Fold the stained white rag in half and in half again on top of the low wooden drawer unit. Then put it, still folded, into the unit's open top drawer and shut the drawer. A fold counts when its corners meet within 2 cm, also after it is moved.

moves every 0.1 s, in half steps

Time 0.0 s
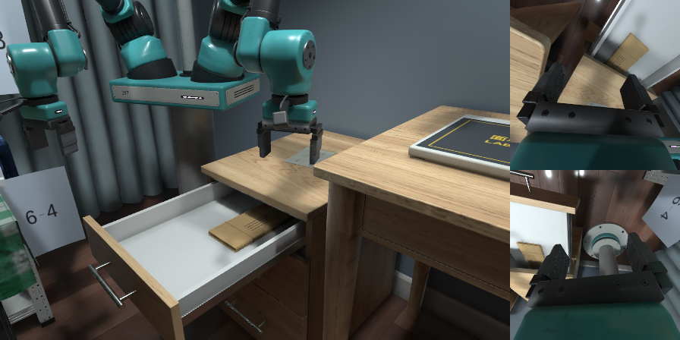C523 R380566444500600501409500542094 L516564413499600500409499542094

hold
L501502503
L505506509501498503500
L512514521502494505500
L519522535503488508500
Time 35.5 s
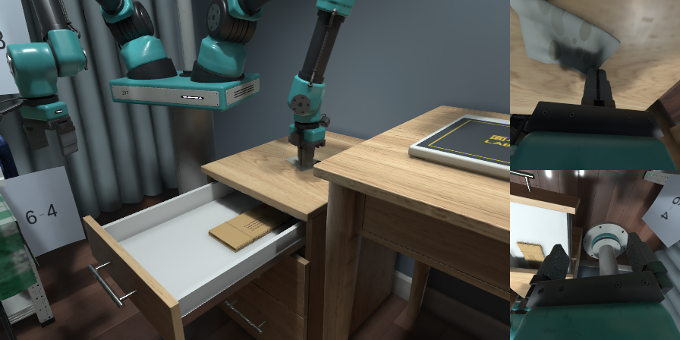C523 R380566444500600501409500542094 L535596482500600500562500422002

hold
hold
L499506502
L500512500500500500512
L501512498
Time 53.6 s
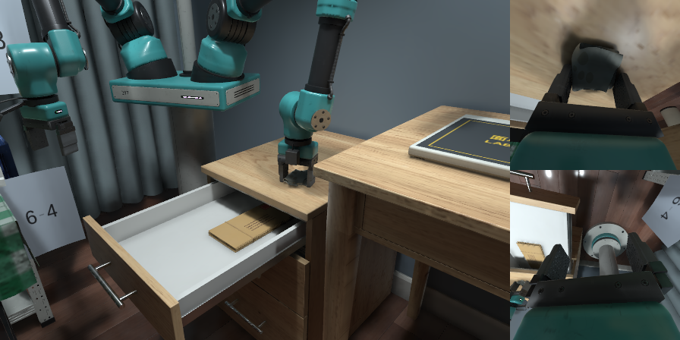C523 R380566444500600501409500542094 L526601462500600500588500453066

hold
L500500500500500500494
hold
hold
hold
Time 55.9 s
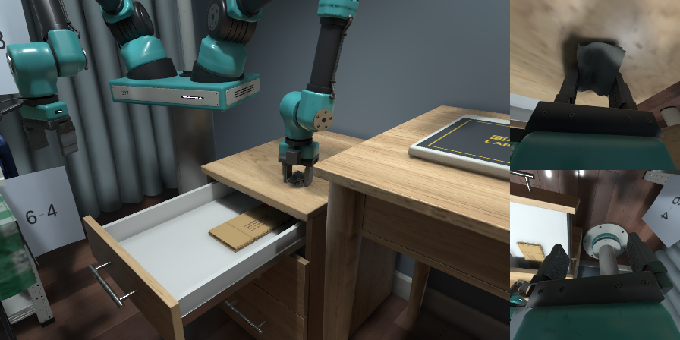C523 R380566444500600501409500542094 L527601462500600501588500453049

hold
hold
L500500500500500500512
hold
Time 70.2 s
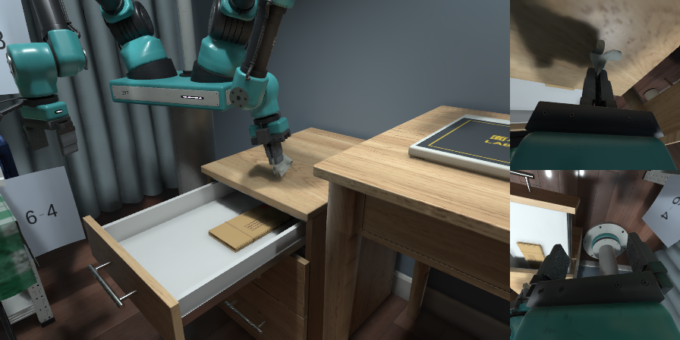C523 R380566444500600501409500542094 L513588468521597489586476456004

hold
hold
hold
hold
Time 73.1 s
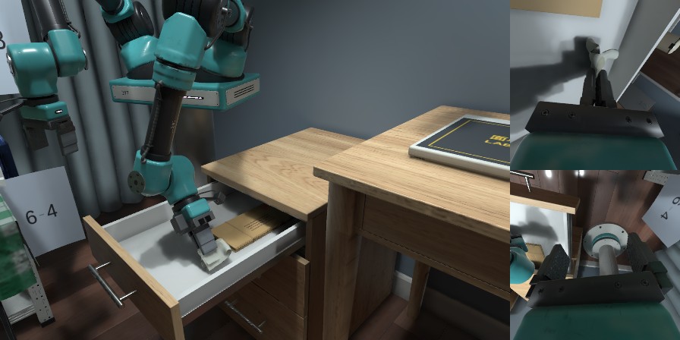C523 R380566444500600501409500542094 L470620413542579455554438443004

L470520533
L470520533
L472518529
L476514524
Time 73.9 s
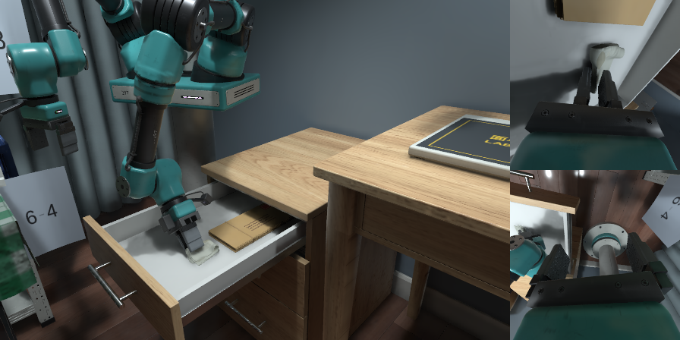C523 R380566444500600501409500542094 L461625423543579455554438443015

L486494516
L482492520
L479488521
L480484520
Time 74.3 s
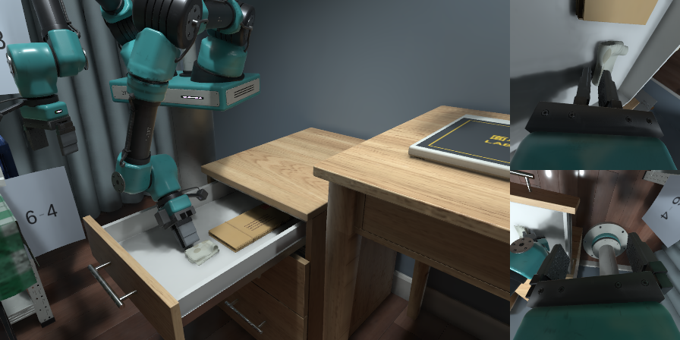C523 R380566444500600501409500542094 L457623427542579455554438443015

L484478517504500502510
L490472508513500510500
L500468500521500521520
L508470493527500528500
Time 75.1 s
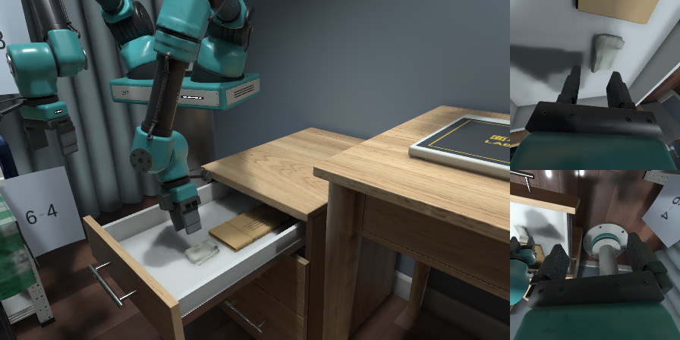C523 R380566444500600501409500542094 L458614426518597482567475430044

L503504493506500507500
hold
hold
hold
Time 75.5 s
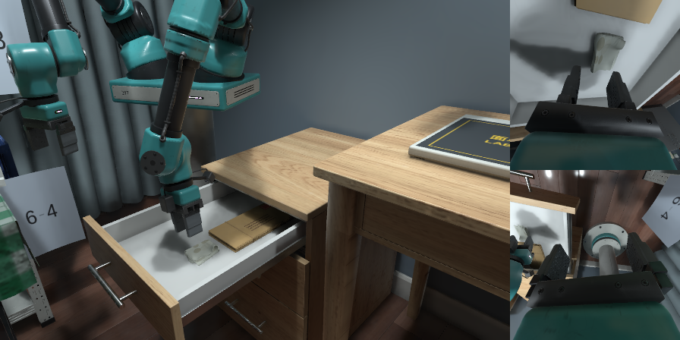C523 R380566444500600501409500542094 L458614426515598485568479429044

L502484501500500500494
L503464499500500500485
L502448496
L499440497500498500486
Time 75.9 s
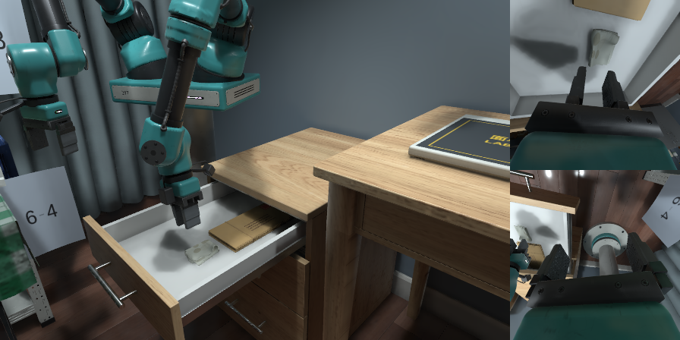C523 R380566444500600501409500542094 L458607425515598485568479429029

L493442490500494500500
L485448480502484501496
L476466470502466501500
L468482464500450500497
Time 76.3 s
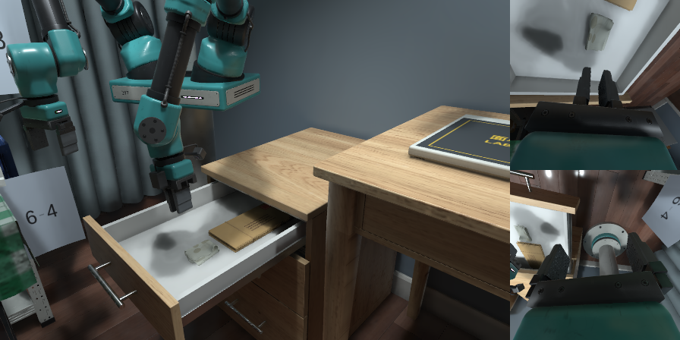C523 R380566444500600501409500542094 L455596421516598487577479439016

L460494458501442498500
L456498456501442498497
L453500453500442500500
L455500453498442499500
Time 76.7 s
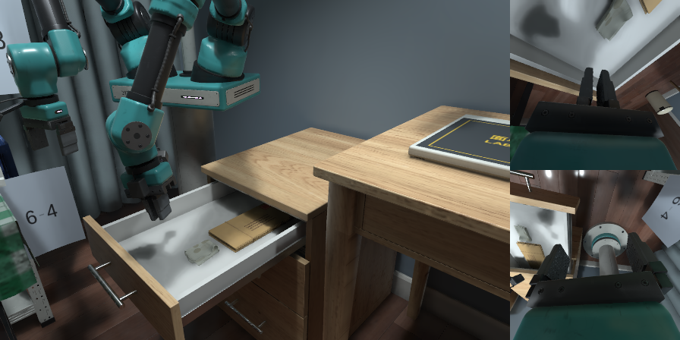C523 R380566444500600501409500542094 L446595412521598496595478478010

L456500456498442499500
L454500455500442500497
L453500453500442500500
L454500455500442500500
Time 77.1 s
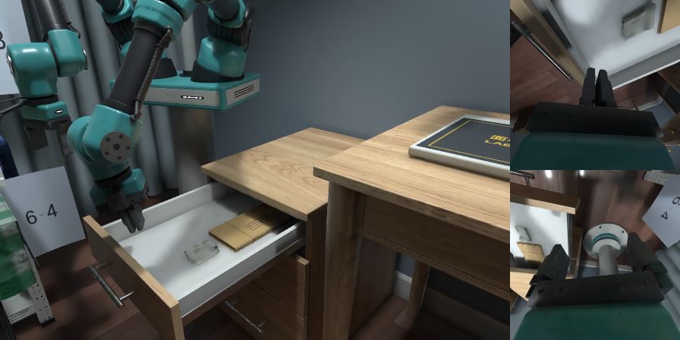C523 R380566444500600501409500542094 L437595403522597505596477516005

L456500456500442500500
L456504456501444498495
L458514461501448498500
L466528469498456499500
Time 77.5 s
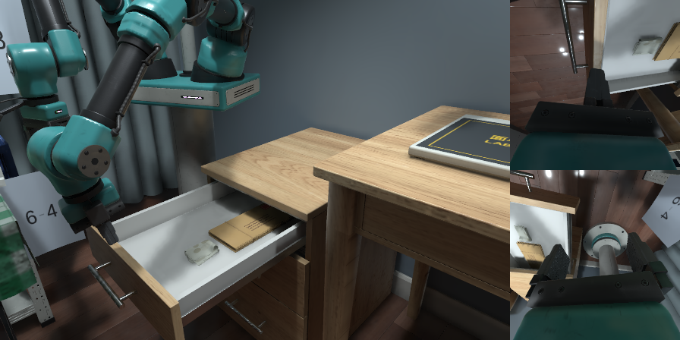C523 R380566444500600501409500542094 L427596394520597514580476555000

L480550480498474499500
L492566490
L497564497
L502548501
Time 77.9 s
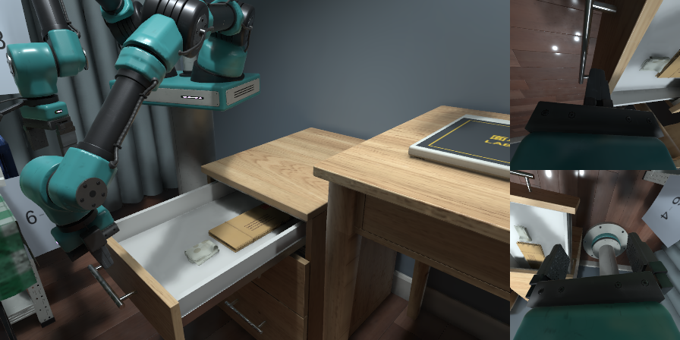C523 R380566444500600501409500542094 L423609390518597517570475567000

L511526509
L519508517
L525500522
L526500525
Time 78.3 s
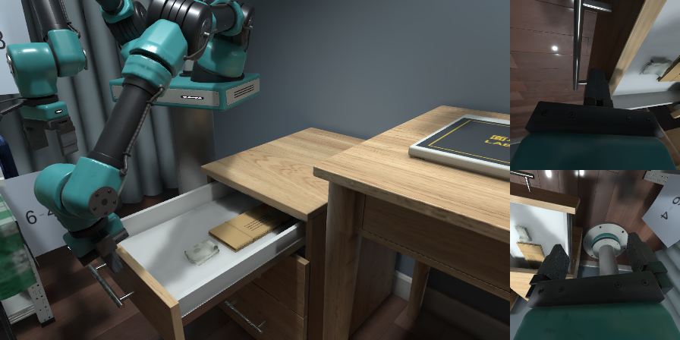C523 R380566444500600501409500542094 L427612393518597517570476567000

L529500528
L535500535
L541500540
L544500544
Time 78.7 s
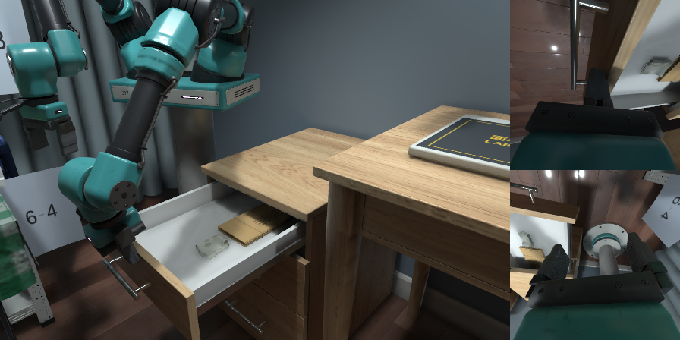C523 R380566444500600501409500542094 L434612400517597516570476567000

L551500552
L556502556
L557502559
L557502559
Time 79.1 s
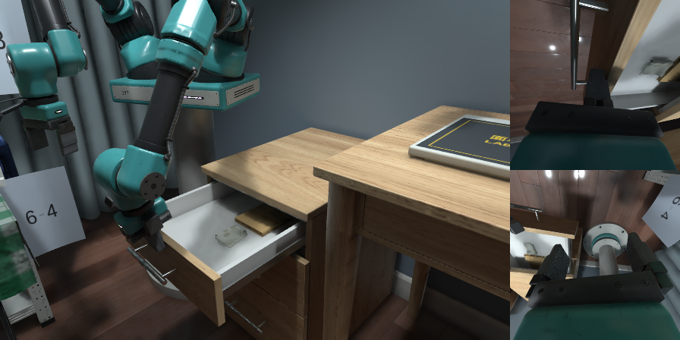C523 R380566444500600501409500542094 L443612409517597516570476567000

L557502559
L556502556
L558500557
L558500557
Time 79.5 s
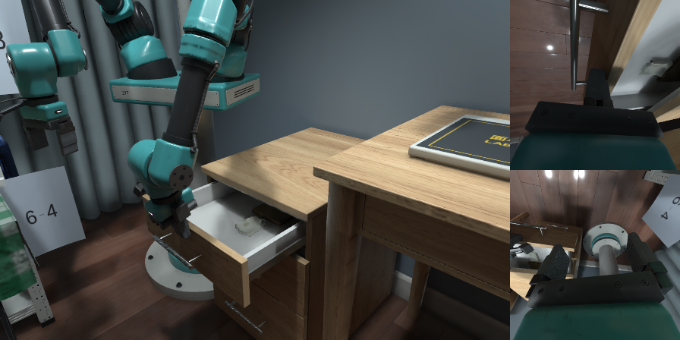C523 R380566444500600501409500542094 L457612422518597516570476567000

L557500559
L556502556
L558502557
L556502556
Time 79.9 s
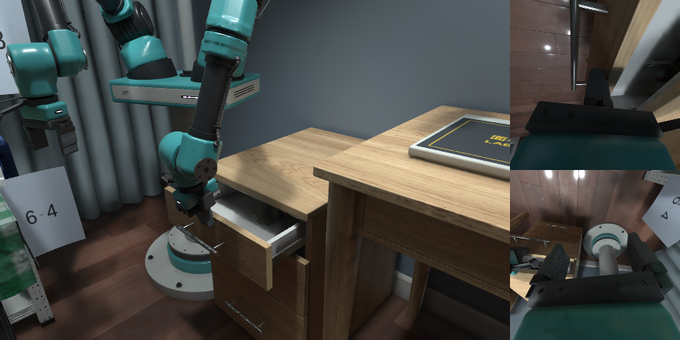C523 R380566444500600501409500542094 L469612434518597516570476567000

L554500555
L551500552
L545500547
L539502540
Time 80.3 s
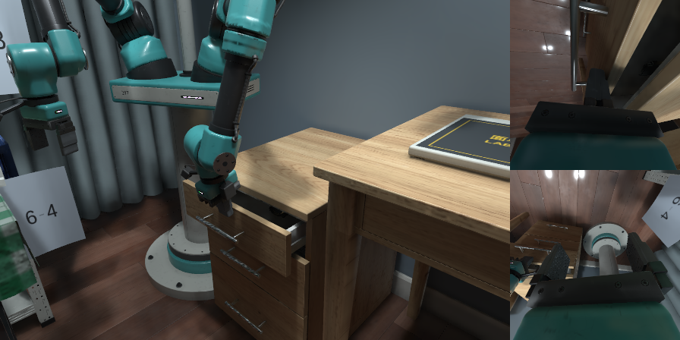C523 R380566444500600501409500542094 L479612443518597516570476567000

L532502532
L525500527
L520500520502500501500
L515500516
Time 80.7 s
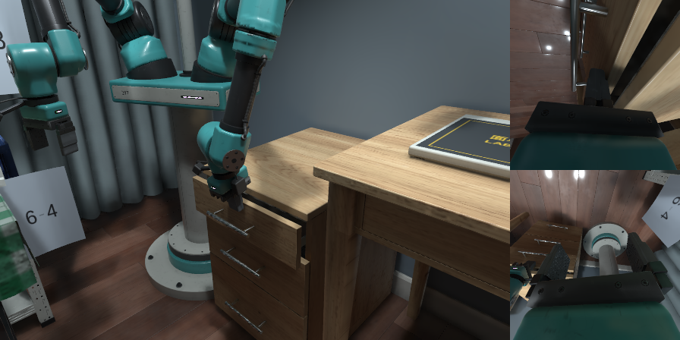C523 R380566444500600501409500542094 L486612450517597516570476567000

L509502509
hold
hold
hold
L505502504
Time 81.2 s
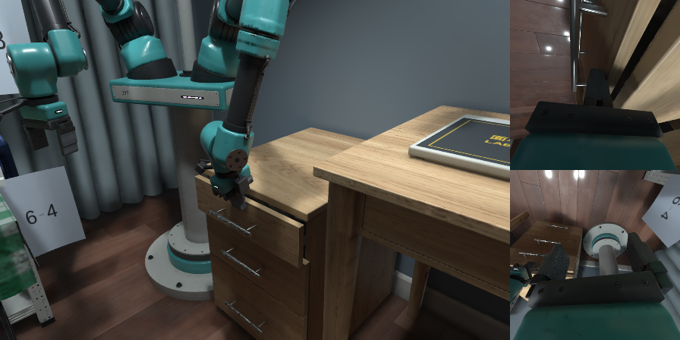C523 R380566444500600501409500542094 L487612451517597516571476567000

L507502508
L508502510
L509502509
L509502509
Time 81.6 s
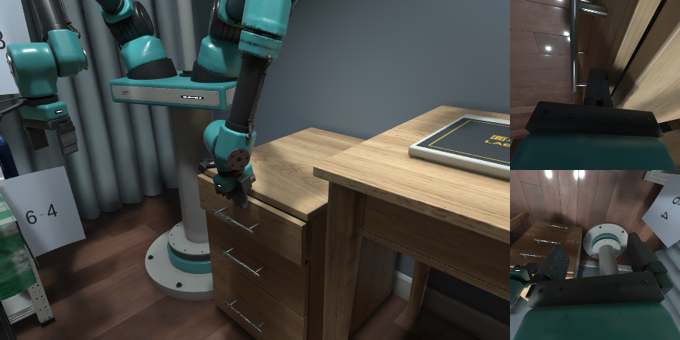C523 R380566444500600501409500542094 L489612453517597516571476567000

L509500509
L507500508
L507500508
L508500506
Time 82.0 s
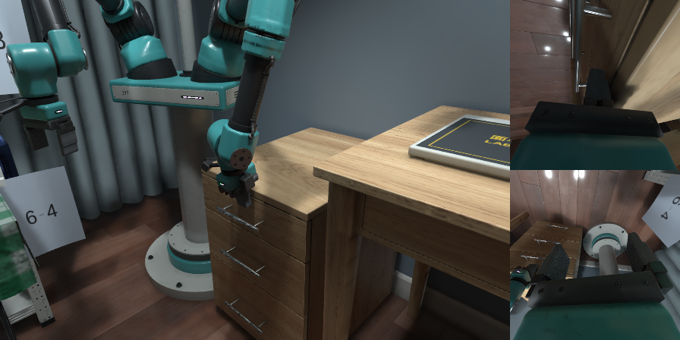C523 R380566444500600501409500542094 L490612455517597517570476567000

L508500506
L507500508
L507500508
L509500509
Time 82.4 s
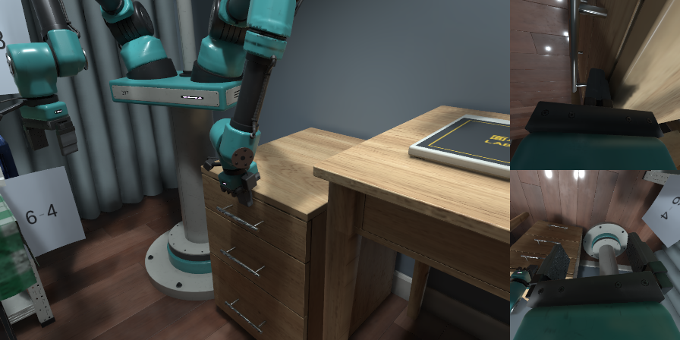C523 R380566444500600501409500542094 L492612456517597516571477567000

L500500500500500500500
R500500500
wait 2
R500500500 L502500501
hold
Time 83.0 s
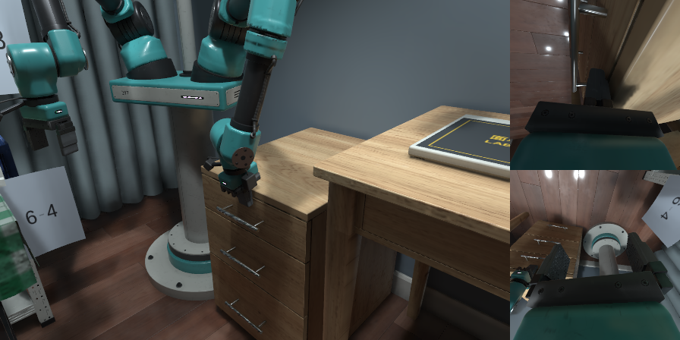C523 R380566444500600501409500541094 L492612455517597516571477567000

L500500500501498498511
L493496492
L479488479501498498527
L469468471
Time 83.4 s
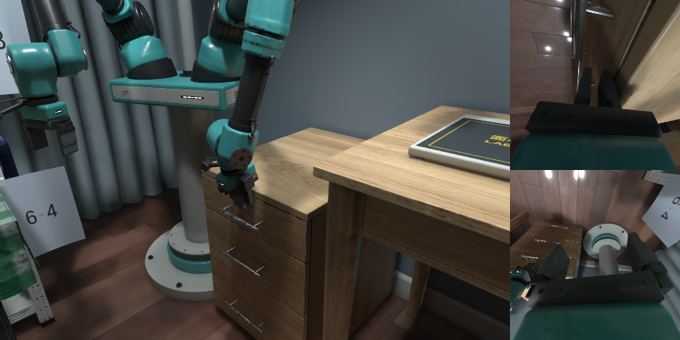C523 R380566444500600501409500542094 L489611453517597516570476567019

R500500500 L464448464500500500520
L469436471
L480424480500500500517
L488418488
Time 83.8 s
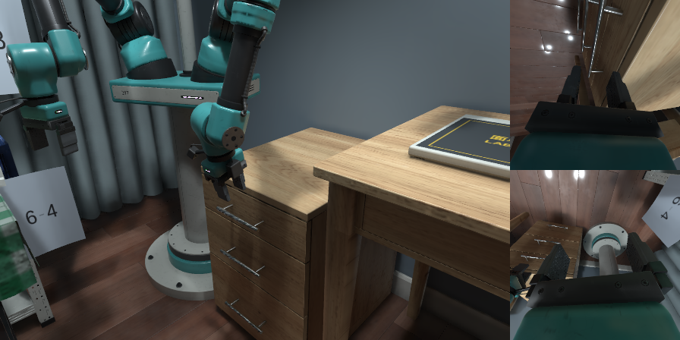C523 R380566444500600501409500542094 L483598447517597516570476567048

L489416491500500500512
L491426491
L494442493
L495462496
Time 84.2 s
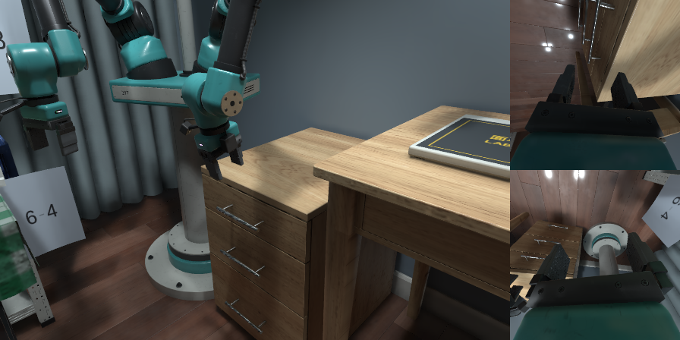C523 R380566444500600501409500542094 L481582445517597516570476567060

hold
L500498500
hold
hold
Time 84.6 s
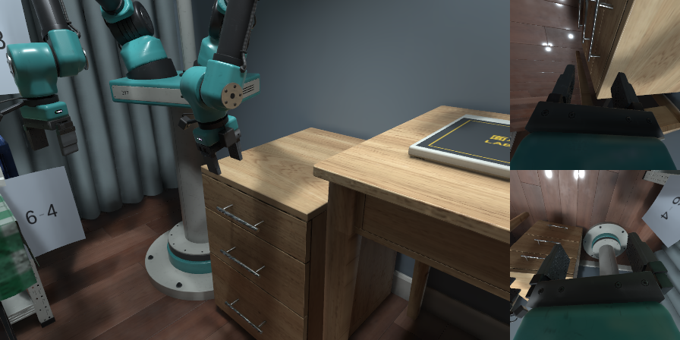C523 R380566444500600501409500542094 L481580445517597517570476567060

hold
hold
hold
hold
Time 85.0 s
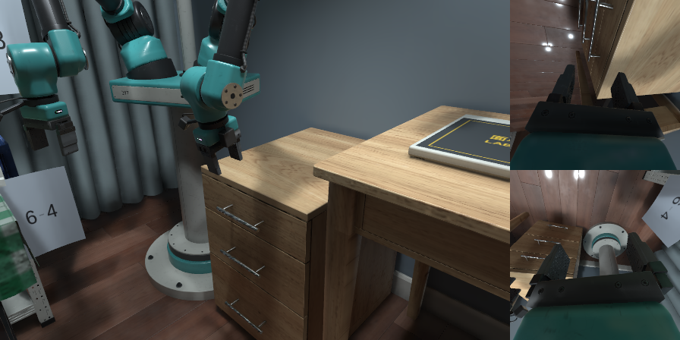C523 R380566444500600501409500542094 L481580445517597517570476567060

hold
hold
hold
hold
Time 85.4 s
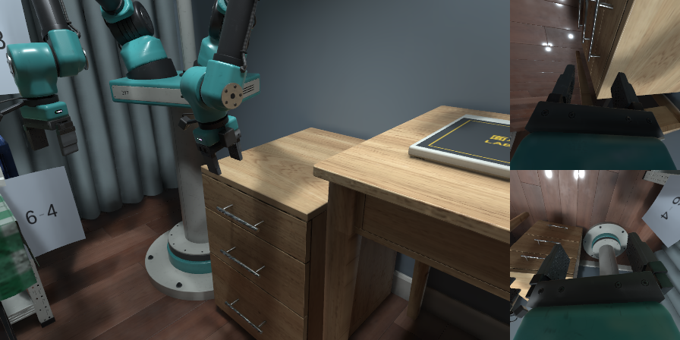C523 R380566444500600501409500542094 L481580445517597517570476567060

done
